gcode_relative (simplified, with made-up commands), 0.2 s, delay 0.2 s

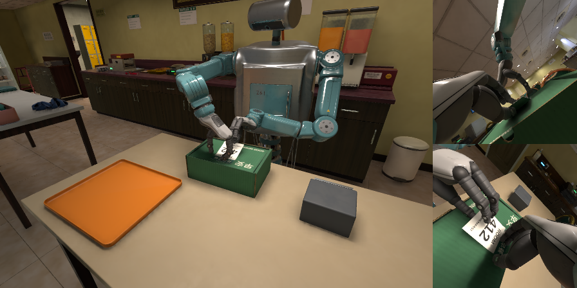R 610 -88 113, -3 -18 -98, 19 97 -18, 33, tips 15 22 124, 21 69 125, 4 71 125. L 534 -58 124, 84 -6 -54, -54 2 -84, 19, tips 16 -29 124, 21 -63 125, 4 -62 126. Base. Camera 1181 153 458, -82 -35 -45, -38 92 -3

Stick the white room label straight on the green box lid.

T1 G91 G1 X0.0 Y0.0 Z0.0 A0.0 B0.0 C0.0 S46.9
T1 M100 (middle) 0.1 1.2 0.5
T2 G91 G1 X-10.9 Y0.6 Z-0.7 A0.0 B0.0 C0.0 S15.9
T2 M100 (thumb) -0.7 -1.4 0.2
